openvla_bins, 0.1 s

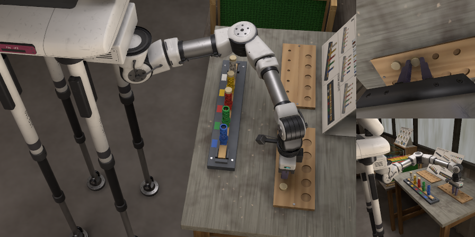R 335 166 1686, 7 62 78, 15 -78 60, 23. Base. Camera 2352, -7 -62 -78

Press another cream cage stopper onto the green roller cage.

128 128 128 128 128 128 29 128 128 128
